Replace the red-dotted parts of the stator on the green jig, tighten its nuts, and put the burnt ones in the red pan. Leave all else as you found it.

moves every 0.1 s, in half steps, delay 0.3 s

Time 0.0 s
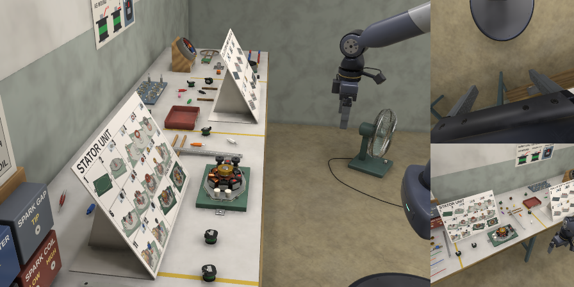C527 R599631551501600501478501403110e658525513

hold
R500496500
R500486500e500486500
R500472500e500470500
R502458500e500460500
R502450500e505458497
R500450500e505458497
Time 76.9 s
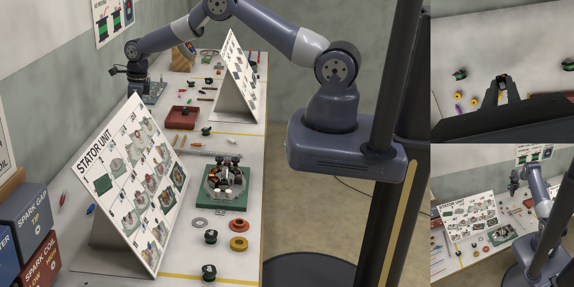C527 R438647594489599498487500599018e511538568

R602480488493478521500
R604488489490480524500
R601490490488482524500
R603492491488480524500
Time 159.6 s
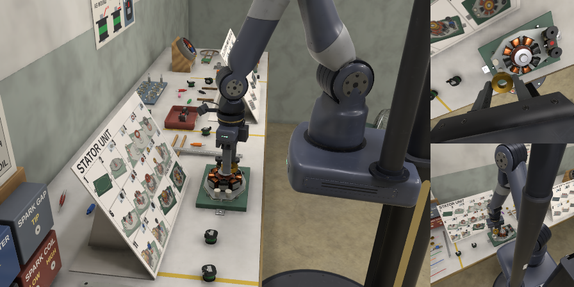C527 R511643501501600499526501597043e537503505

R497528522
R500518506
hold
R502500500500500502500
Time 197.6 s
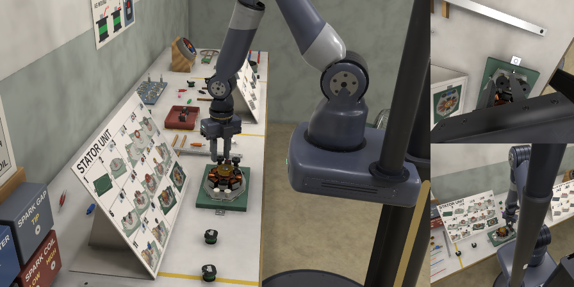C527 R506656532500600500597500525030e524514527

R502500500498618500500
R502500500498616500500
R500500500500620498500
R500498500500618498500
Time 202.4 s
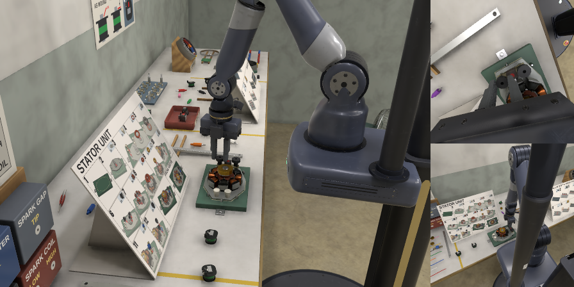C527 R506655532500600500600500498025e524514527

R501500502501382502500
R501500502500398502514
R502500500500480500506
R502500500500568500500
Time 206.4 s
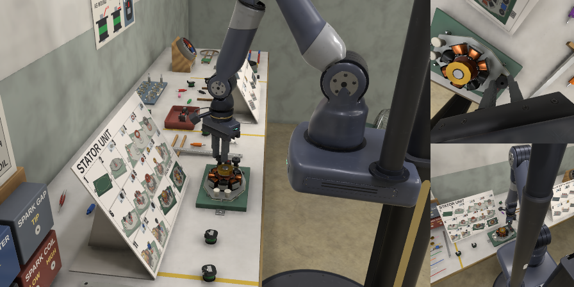C527 R506655532500600500417500555025e524514527

R502500500500380500500
R502500500500384500500
R502500500500380500500
R502500500500380500500
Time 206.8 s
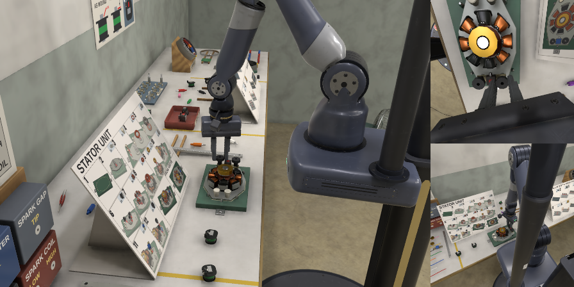C527 R506655532500600500409500458025e524514527

R502500500500380500500
R502500500500382500500
R502500500500382500500
R502500500500382500500
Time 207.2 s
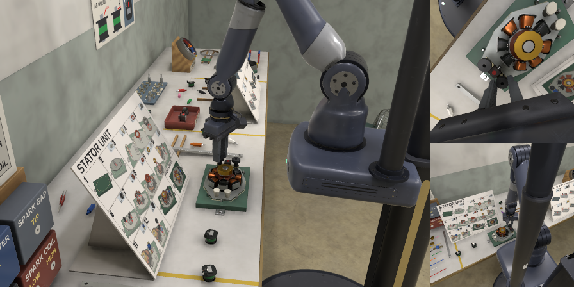C527 R506655532500600500466500406025e524514527

R502500500500380500500
R502500500500382500500
R502500500500382500500
R502500500500382500500
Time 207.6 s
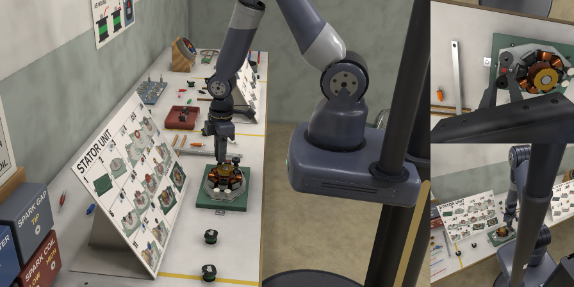C527 R506655532500600500551500414025e524514527

R502500500502382500500
R502500500500384500500
R502500500500380500500
R502500500500380502500
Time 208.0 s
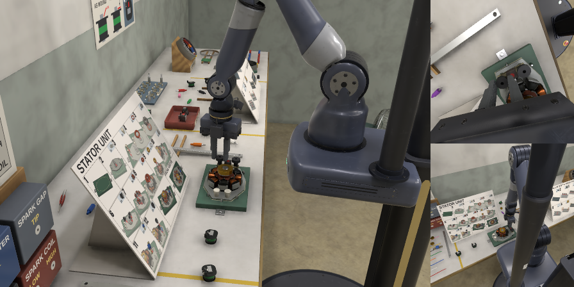C527 R506655532500600500599500486025e524513527

R502500500500384500500
R502500500500400500515
R502500500500482500506
R500498500500570500500
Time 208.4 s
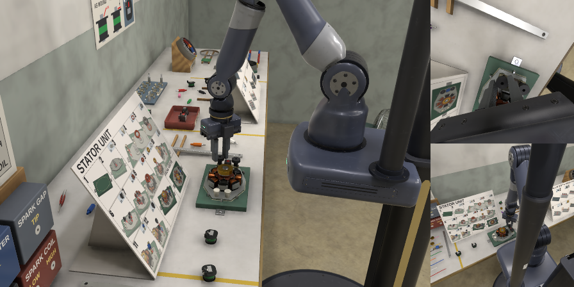C527 R506655532500600500572500569025e524513527

R500498500500610500500
R500500502500618502500
R501500502500620500500
R502498500500618500500
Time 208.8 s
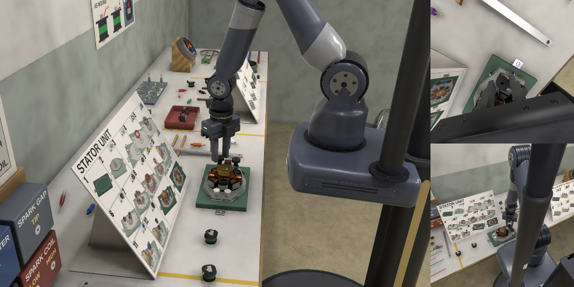C527 R506655532500600500593500536031e524513527

R500498500500618500500
R502500500500620500500
R502500500500620500500
R502500500500618500500
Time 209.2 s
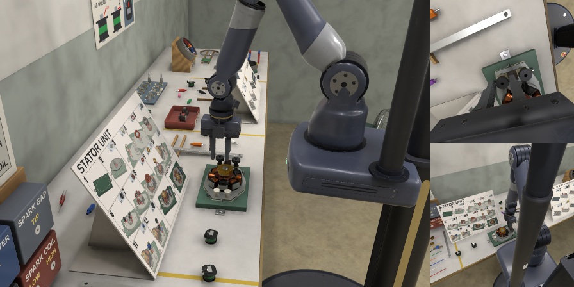C527 R506655532500600500586500450031e524513527

R500498500500620500500
R500498500498618500500
R502500500498616500500
R502500500500618500500
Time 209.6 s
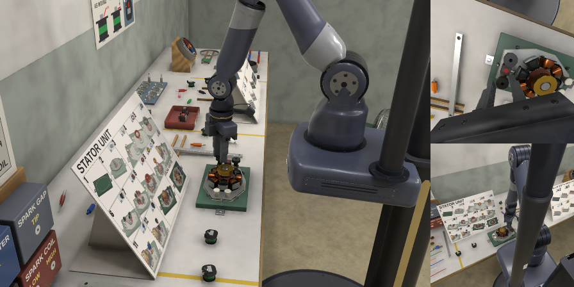C527 R506655532500600501525500403031e524513527

R502500500500616500500
R502498500500620500500
R502498500500618500500
R500500500500618500500
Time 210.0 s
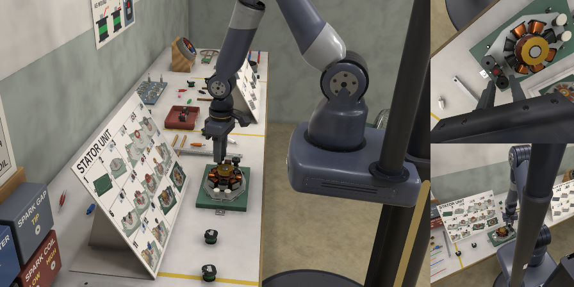C527 R506655532500600500441500419031e524513527

R500500500500616500500
R502500500500620500500
R502498500500620500500
R502498500500620500500
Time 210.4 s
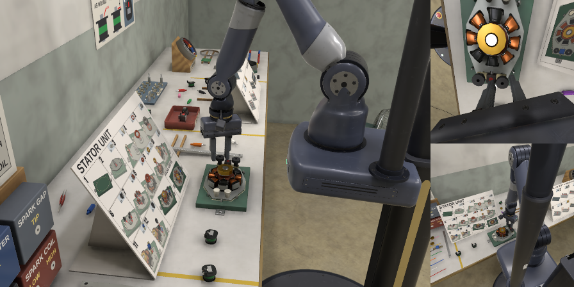C527 R506655532500600500400500495031e524514527

R500500500500616500500
R500500500500616500500
R502500500500616500500
R502498500500608500500
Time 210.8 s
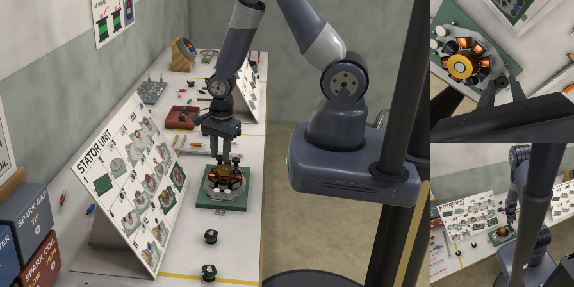C527 R506655532500600500435500576031e524514527

R502498500500570500500
R500500500502524500500
hold
hold
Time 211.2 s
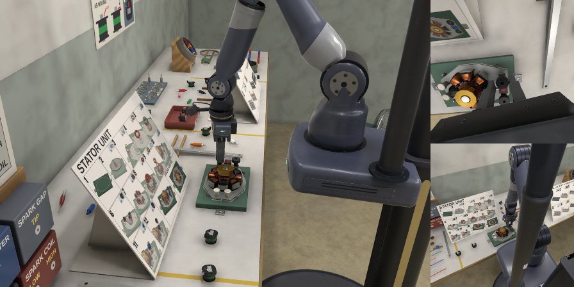C527 R506655532500600500502500600031e524513527

R502498500498450500490
R502498500498400501500
R502498500500384502500
R502498500502380500500
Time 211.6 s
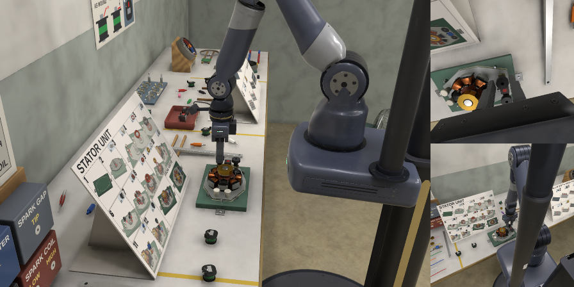C527 R506655532500600500488500599029e524514527

R502498500500380500500
R502500500500382500500
R502500500500382502500
R502498500500382502500
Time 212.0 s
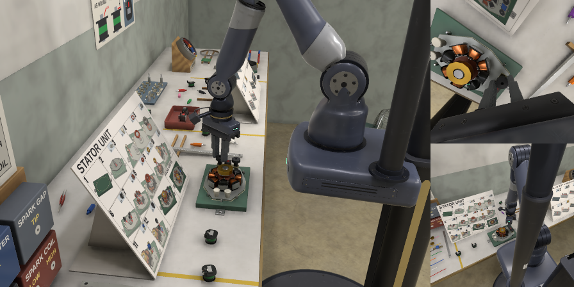C527 R506655532500600500410500544025e524513527

R502498500500382500500
R502498500502380500500
R502500500500380502500
R502500500500382500500
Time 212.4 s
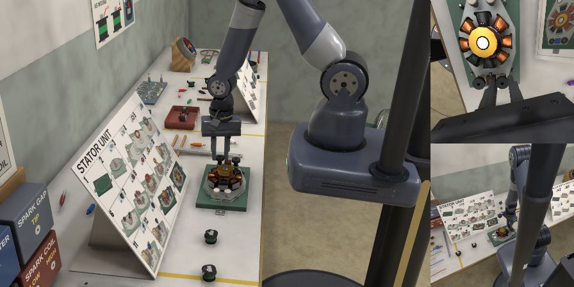C527 R506655532500600500409500458025e524513527

R502498500500382500500
R502498500500380500500
R502498500500382500500
R502498500500382502500
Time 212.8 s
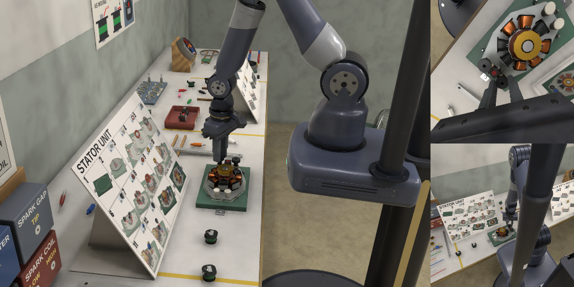C527 R506655532500600500465500406025e524513527

R502498500500382502500
R502500500502382500500
R502500500502380500500
R502498500500382502500
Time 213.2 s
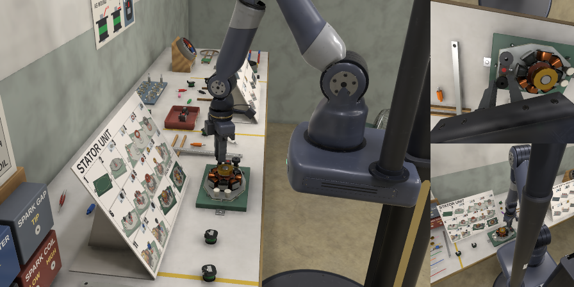C527 R506655532500600499561500421025e525513527

R502498500500384502500
R502498500502380500500
R502498500502382500500
R502500500500384502500
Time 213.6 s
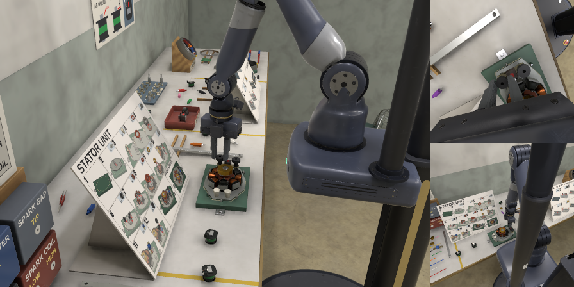C527 R506655532500600500600500498025e525513527

R502500500500382502500
R502498500500398500514
R502498500500482500506
R500500500500570500500
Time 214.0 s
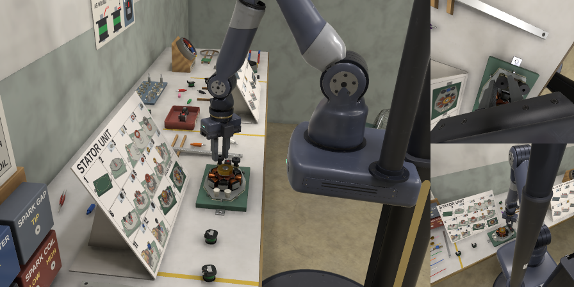C527 R506655532500600500565500576025e524513527

R500500500500612500500
R500500500500618500500
R502498500500618500500
R502498500500618500500
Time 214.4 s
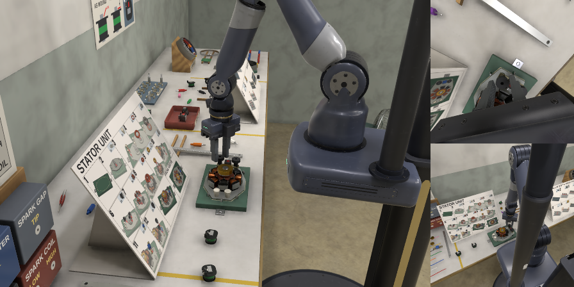C527 R506655532500600500593500536031e524513527

R502498500500618500500
R502500500500616500500
R500500500500616500500
R500500500498618500500
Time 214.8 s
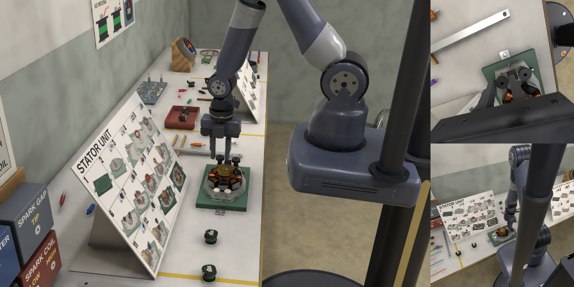C527 R506655532500600500586500449031e525513527

R502500500498618500500
R502498500500620500500
R502498500500616500500
R502500500500618500500
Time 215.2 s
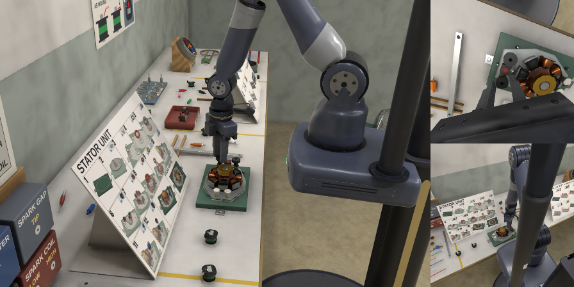C527 R506655532500600500525500403031e524513527

R502500500498616500500
R500498500498620500500
R500498502500618500500
R502500500500618500500
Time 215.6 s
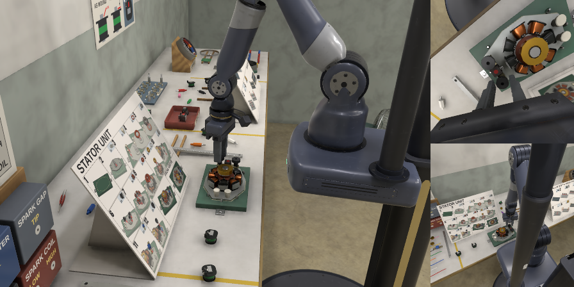C527 R507655532500600500432500427031e524513527

R502500500500618500500
R502500500498618500500
R500498500498618500500
R500498500500618500500
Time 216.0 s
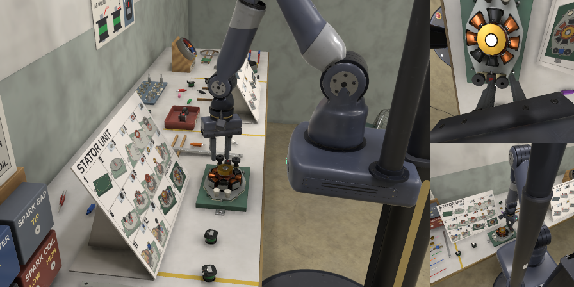C527 R506655532500600500400500495031e525513527

R500500500500620500500
R502500500500620500500
R502500500500618500500
R502498500500612500500
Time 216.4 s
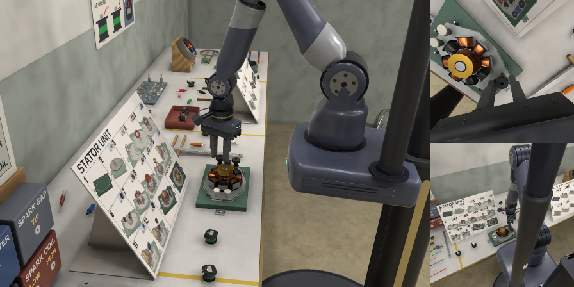C527 R506655532500600500434500575031e524513527

R502498500500570500500
hold
R502500500500504500500
hold
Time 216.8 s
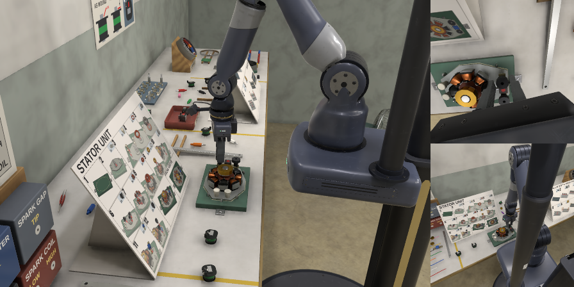C527 R506655532500600500503500600031e525513527

hold
R500498500500452500490
R500498500500404500500
R502500500500388500500
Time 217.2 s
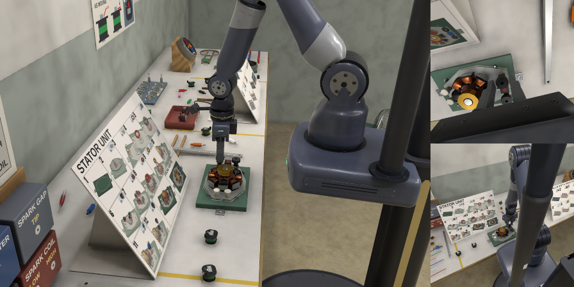C527 R506655532500600500499500600031e525513527

R502500500500386500500
R502498500500388500500
R500498500500386500500
R500498500500390500500
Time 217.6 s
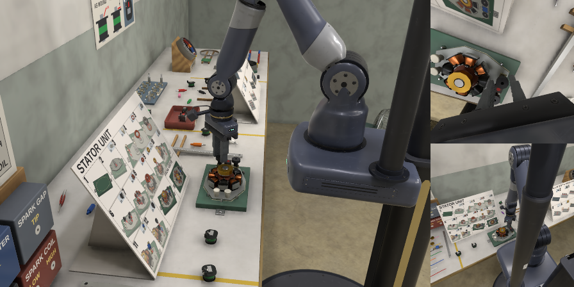C527 R506655532500600500425500566025e524513527

R502498500500388500500
R502498500500390502500
R502498500500386502500
R502498500500388500500
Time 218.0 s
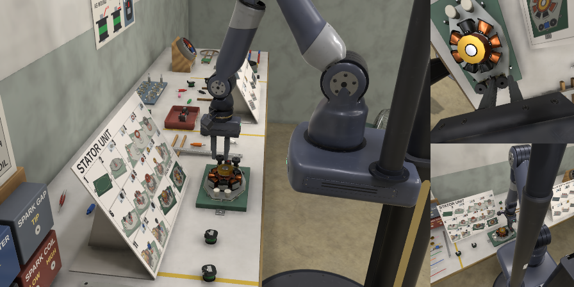C527 R506655532500600500401500486024e524513527

R502498500500388500500
R502498500500388500500
R502498500500388500500
R502498500500386502500
